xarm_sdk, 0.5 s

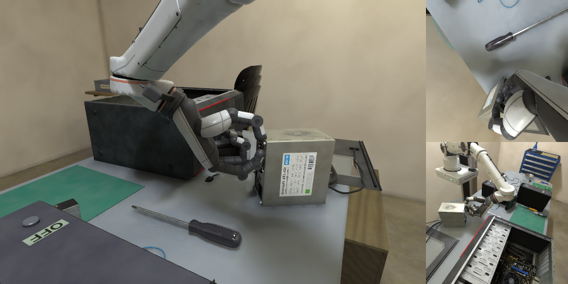R 422 460 142, 51 -86 0, 1 1 -100, 5, tips 24 47 155, 25 86 157, 9 62 105, -14 57 93, -30 56 84. Camera -50 318 314, 82 46 -33, 49 -87 -1
arm.set_servo_cartesian([422.3, 460.2, 141.6, -90.2, 0.5, -149.2])
arm.set_gripper_position(34)
arm.move_thumb(24.3, 47.3, 154.7)
arm.move_index(25.1, 86.5, 156.7)
arm.move_middle(9.1, 61.7, 105.1)
arm.move_ring(-13.7, 56.9, 93.4)
arm.move_little(-30.4, 55.6, 84.4)

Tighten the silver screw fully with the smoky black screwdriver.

arm.set_servo_cartesian([404.7, 462.3, 158.4, -91.8, 13.3, -153.7])
arm.set_gripper_position(33)
arm.move_thumb(24.4, 47.4, 154.7)
arm.move_index(25.7, 85.5, 156.6)
arm.move_middle(9.0, 61.8, 104.6)
arm.move_ring(-13.8, 57.3, 92.8)
arm.move_little(-30.2, 55.6, 84.5)
